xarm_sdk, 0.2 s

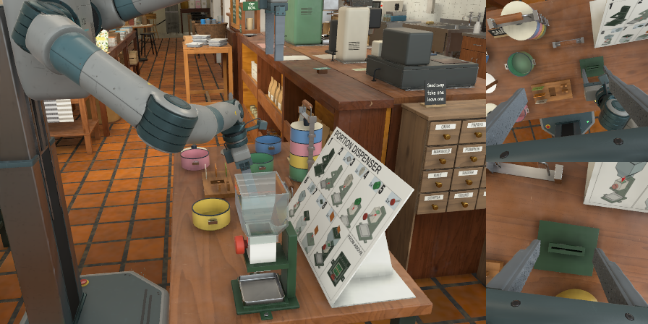R 581 -212 65, 26 0 -97, 1 -100 0, 82. L 663 -103 458, 0 0 -100, 0 -100 0, 128. Base. Camera 418 -1348 624, 11 92 -37, 99 -12 -2
right.set_servo_cartesian([581.1, -212.1, 65.2, -179.9, -14.9, 0.4])
right.set_gripper_position(547)
left.set_servo_cartesian([662.7, -103.3, 458.3, -179.9, 0.2, 0.1])
left.set_gripper_position(850)
base.move(0.0, 0.0, 0.0)

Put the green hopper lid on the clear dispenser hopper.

right.set_servo_cartesian([581.2, -212.5, 61.0, -179.9, -14.8, 0.4])
left.set_servo_cartesian([662.8, -103.3, 458.3, -179.9, 0.1, 0.1])
base.move(0.0, -0.1, 0.0)
